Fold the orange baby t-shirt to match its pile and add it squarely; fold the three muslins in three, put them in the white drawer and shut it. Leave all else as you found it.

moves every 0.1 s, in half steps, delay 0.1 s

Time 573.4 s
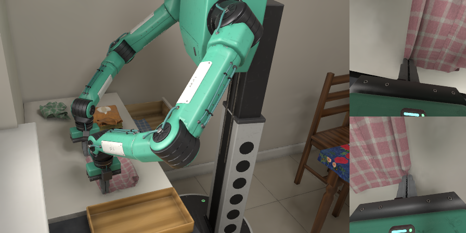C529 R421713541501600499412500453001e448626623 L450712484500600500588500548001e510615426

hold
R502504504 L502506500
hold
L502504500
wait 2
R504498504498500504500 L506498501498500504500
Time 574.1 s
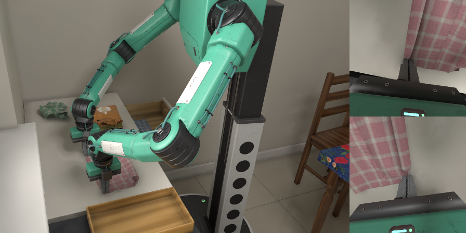C529 R421713541500600500412500453001e448626623 L450712484500600500588500548001e510615426

R507492507495500509500 L508492503495500509500
R509484507493500511500 L509486505492500513500
R509480507492500513500 L511482505490500513500
R511482509492500515500 L513482508490500513500
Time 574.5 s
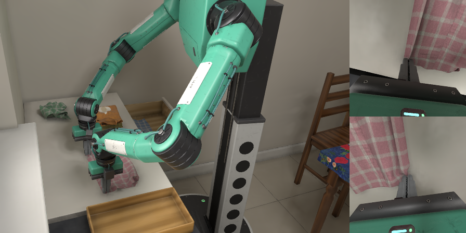C529 R422711541495600497412494453001e449626627 L451711484494600497588506547001e512615425

R517486510492500515500 L515484508492500513500
R519486510492500515500 L515486508492500515500
R517484510492500515500 L515486510492500515500
R517484510490500515500 L517484510490500515500
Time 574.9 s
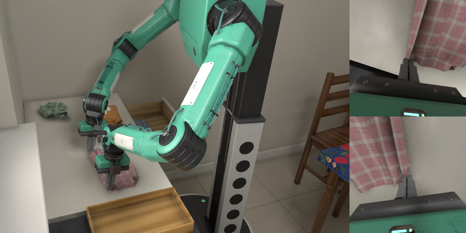C529 R425708543484598492413482453001e450626634 L454707486484598492587518547001e515615424

R517486512490500515500 L517484510490500515500
R519490512492500515500 L517488510490500517500
R519494512492500515500 L519494510492500517500
R521496510492500515500 L519496508492500515500
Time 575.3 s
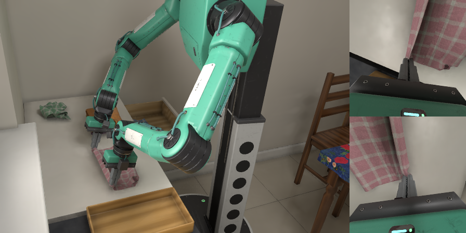C529 R428705545473595486416469455001e453627641 L457705488473595485584531545001e518617423

R521496510490500515500 L519496508490500515500
R519494510490500515500 L519494510490500515500
R519494512492500515500 L519494510492500515500
R519498512492500515500 L517498510492500513500e505512507
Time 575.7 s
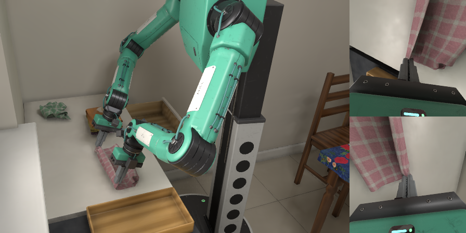C529 R432704547463591480420458457001e457629647 L461704490463591480580543543001e521620424

R519504510492500513500 L517504508492500513500e503512508
R517506510493500511500 L517504510493500511500
R517506510495500511500 L517504510495500511500
R519506510495500511500e517506512 L515504510495500511500
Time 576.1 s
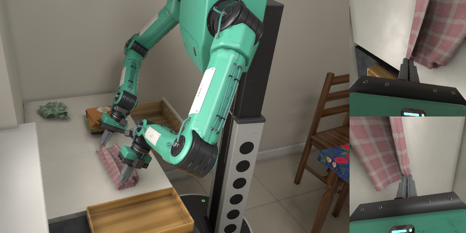C529 R436705549455586475425448459001e462631651 L464704491455586475575552540001e523622426

R519506510493502511500e517506512 L517504508493500511500
R517508510493500511500 L517508508493500509500
R517512510495500509500 L515510510495500509500
R517514510497500508500 L515510510495500509500
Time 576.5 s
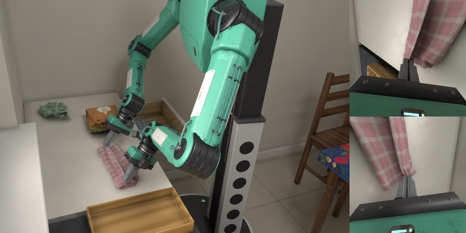C529 R439707551448580471429440462001e466633654 L467706493448581472571559538001e525626428

R515514508497500508500 L517510508497500510500
R511508505497500506500 L511506505497500506500
R506502503
hold
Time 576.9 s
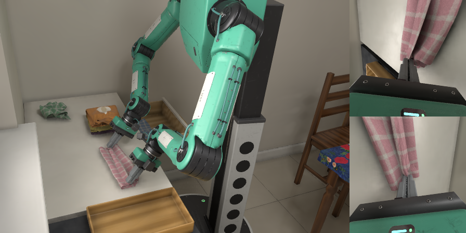C529 R442709552444577470432436463001e470635655 L470708495443577470568564536001e527629430

hold
hold
hold
L502500498
hold
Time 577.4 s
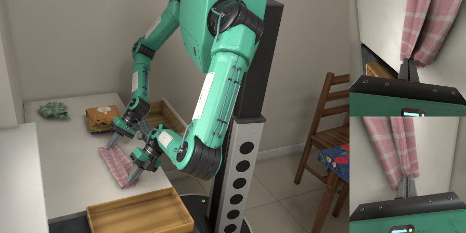C529 R442710552444577470432436463001e470635655 L470708495444577470568564536001e527629430

hold
hold
R498496500500500500510 L498496498500500500510
R496492500500500500515 L496492498500500500514
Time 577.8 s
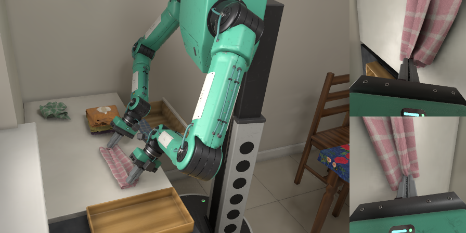C529 R442709552444577470432436463003e470635655 L470708495444577470568564536001e527629430

R494490497 L494490497
R494490497500500502508 L494490497500500500508
R495490495 L494490497
R496490496498500500508 L494492497500500502508
